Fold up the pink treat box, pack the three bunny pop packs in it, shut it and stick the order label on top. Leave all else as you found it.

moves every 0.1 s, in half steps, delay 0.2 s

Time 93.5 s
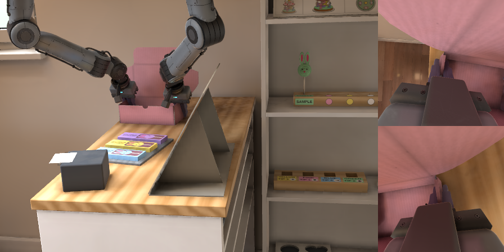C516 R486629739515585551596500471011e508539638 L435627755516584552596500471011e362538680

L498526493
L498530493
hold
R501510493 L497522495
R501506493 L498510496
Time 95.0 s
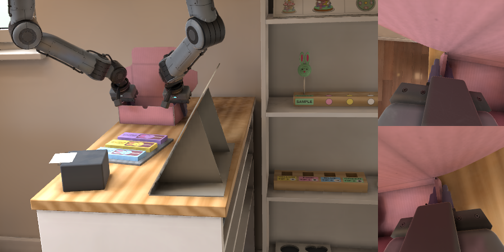C516 R485628732516584552596500471011e507539630 L433629748516584552596500471011e361538673

L500502497 B460497500
B474498500
hold
hold
R501498506500500500500 L501498506500500500500 B500500500
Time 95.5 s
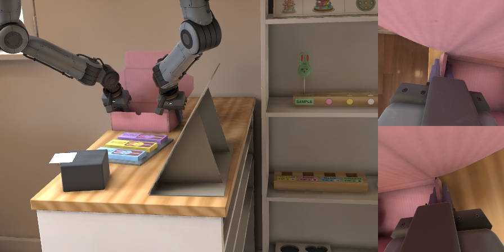C516 R482629713515584551596500471011e504539613 L430629729515585551596500471011e358538655

hold
hold
hold
hold
hold
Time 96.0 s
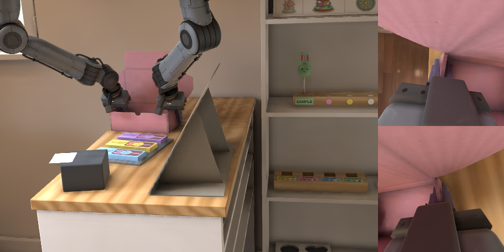C516 R482629714515585551596500471011e504539613 L430629730515585551596500471011e358538655

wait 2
R500500500500500500540 L500500500500500500540
R500500500500500500540 L500500500500500500540
R500500500500500500540 L500500500500500500540
R500500500500500500540 L500500500500500500540
R500500500500500500540 L500500500500500500540
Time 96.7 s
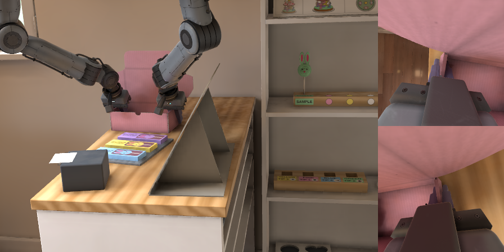C516 R482629714515585551596500471012e504539613 L430629730516585551596500471013e358538655

R500500500500500500527 L500500500500500500537
hold
hold
hold
hold
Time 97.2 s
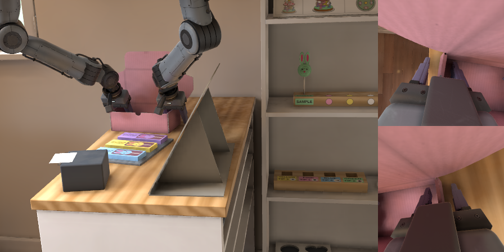C516 R482628714515585551596500471056e504539613 L430629730516585551596500471069e358538655

R500498497 L500498497
R497474487 L497474487
R493444477 L493444477502502501500
R491424467498494499500 L490422461502508501500
R491418464493484499500 L489416450499516504500
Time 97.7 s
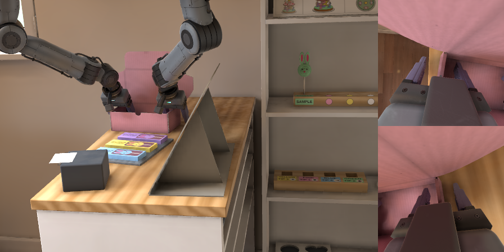C516 R481622711515585551596500471060e507539609 L429622727516584551595501470072e353537653

R494438467483470499500 L491434441494532511500
R499462473474456497500 L495460437492546517500
R502478476468450498500 L495476437492554519500
R505486475468448498500 L496486435491556521500e468486502
R505490478472448500500 L498488436489556520500e482492501
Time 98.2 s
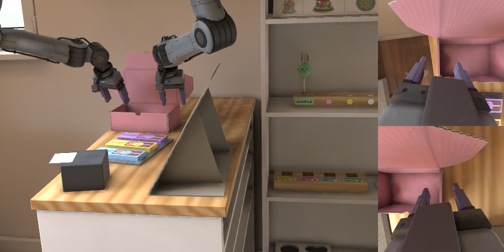C516 R480608703504591541600496497060e513538600 L427607713521588543583507445072e337533650

R508494481474446500500 L502490437489556520500
R507498485483444502500 L513496436488556521500
R506502492493442505500 L526500436488556521500
R508506499502442507500 L542504436489554520500
R505508504507442511500e513498531 L553510435491554521500
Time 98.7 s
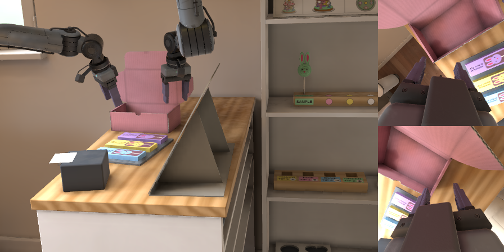C516 R482606698488598518585501553060e498541604 L429605694520596520536512407072e338534649

R506508502508444512500 L563512435491554521500
R507508503510444510500 L564512436489554520500
R506510502510444510500 L563514435489554520500
R507508501508446509500 L559518437489552520500
R504504501505466507500 L540528447493538515500
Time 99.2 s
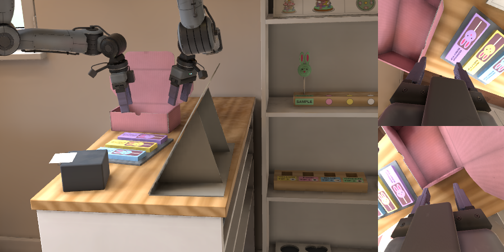C516 R483608699471594515549501587060e505539613 L443607677509599506488507401072e362540647

R500502500502488504500 L516538461497520507500
L496532479
R500500500 L498516490
L503506497498500499500
hold
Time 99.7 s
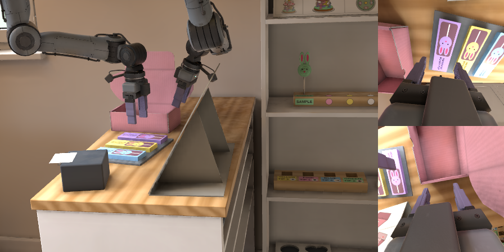C516 R483609699464593512530500595060e508538616 L450615667500600501464501407072e369540651

hold
hold
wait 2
R499500502
R498500506 L502498501
hold
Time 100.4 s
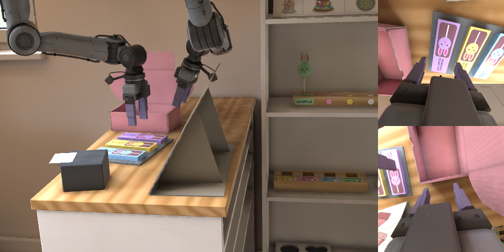C516 R484609699464593512530500595060e508538616 L450615666500600500464500407072e370540651

hold
hold
L508522496
L517544495
L514550499
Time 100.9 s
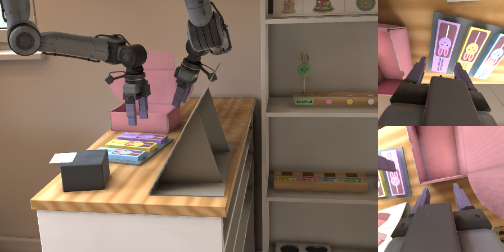C516 R483609699464593512530500595060e508538617 L451617666500600500464500407072e370539652

L508546499
L503538500
L500530500
L500518500
L500508500
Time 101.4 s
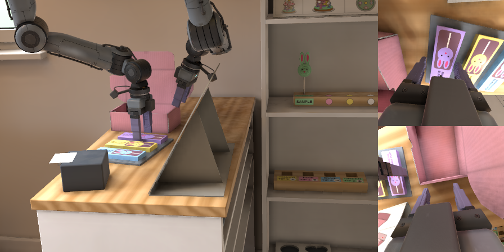C516 R483609699464593512530500595060e508538617 L453629666500600500464500407072e374538658

L501502498
hold
hold
hold
L500500500500500500480
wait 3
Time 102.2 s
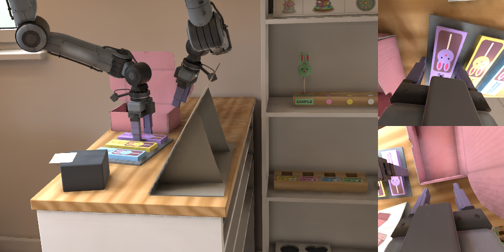C516 R483609699464593512530500595060e508538617 L454630666500600500464500407071e375538658

hold
hold
L500482500
L500452500
L499422507
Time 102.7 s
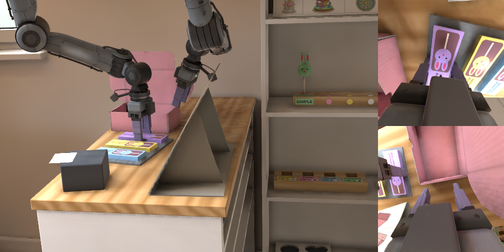C516 R483609699464593512530500595060e508538617 L454627666500600500464500407054e374538658

L501402521
L499414556502496501500
L496450597500494503500
L495478627499492502500
R500498503 L496490636500492500500
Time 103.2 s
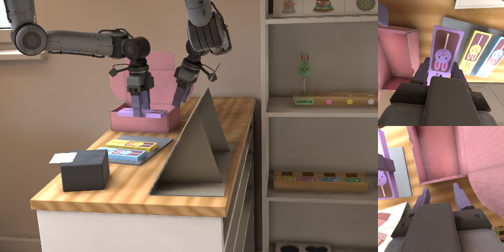C516 R483609699464593512530500595060e508538617 L453608678500600500466500406054e377540649

L496506626500494500500
L498524611500494500500
L499546581
L499568540503498500500
L498578509
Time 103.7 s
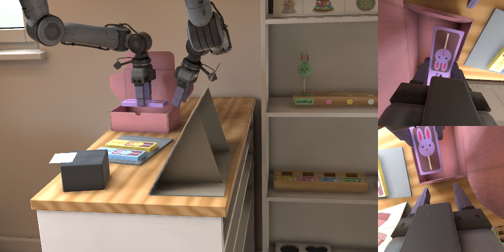C516 R484609700464593512530500595060e508538617 L453612709500600499472499404054e384533668

L498576499
R500500500 L500562500
L500542500
L501522498
L498508499
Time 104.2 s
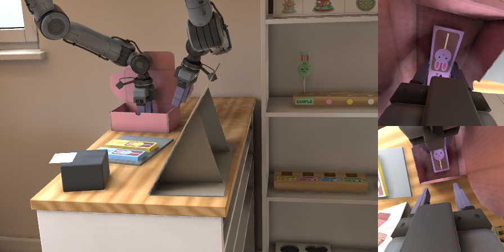C516 R483609699464593512530500595060e508538617 L453631711500600500472500404054e387530674

hold
hold
hold
L500500500500500500513
hold
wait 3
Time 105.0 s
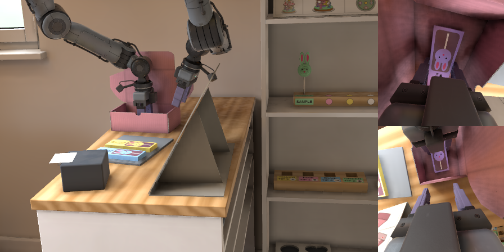C516 R483609699464593512530500595060e508538617 L452631711500600500472500404054e388530674

hold
L501482498
L501450498
L500420497
L501396496
